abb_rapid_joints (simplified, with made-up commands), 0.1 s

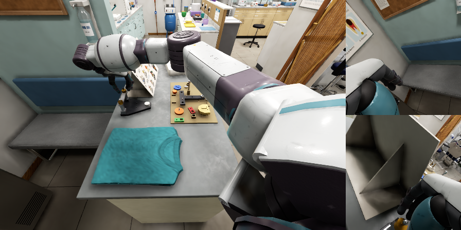R joints 111 34 -97 69 66 -109 135, 850 -344 112, 0 0 -100, -22 -98 0, 34, tips 21 31 153, 34 85 155, 9 86 154. L joints 106 39 -45 106 61 -111 49, 721 175 467, 1 0 -100, -100 0 -1, 119, tips 22 14 152, 30 -130 154, 6 -130 154. Torso joints 484. Base. Head -47 45. Camera 169 -59 570, 48 -51 -71, -73 -68 0
T_ROB_R: MoveAbsJ [110.8,33.7,-97.1,68.8,66.0,-109.4,134.9], v10, fine, tool0;
T_ROB_R: g_MoveTo 34.3;
T_ROB_R: Set_thumb [21.4,30.7,153.4];
T_ROB_R: Set_index [33.9,85.3,154.6];
T_ROB_R: Set_middle [9.1,85.6,154.3];
T_ROB_L: MoveAbsJ [106.4,38.5,-44.9,105.9,60.8,-110.6,48.6], v10, fine, tool0;
T_ROB_L: g_MoveTo 119.0;
T_ROB_L: Set_thumb [21.5,13.6,151.9];
T_ROB_L: Set_index [29.9,-129.6,153.6];
T_ROB_L: Set_middle [5.8,-130.1,154.5];
Set_torso [484.5];
Set_base [0.0,0.0,0.0];
Set_head [-46.8,45.5];

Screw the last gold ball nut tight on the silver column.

T_ROB_R: MoveAbsJ [110.8,33.7,-97.1,69.0,66.1,-109.5,135.0], v10, fine, tool0;
T_ROB_R: g_MoveTo 33.5;
T_ROB_R: Set_thumb [21.4,31.6,152.9];
T_ROB_R: Set_index [33.9,85.1,154.6];
T_ROB_R: Set_middle [9.1,85.5,154.3];
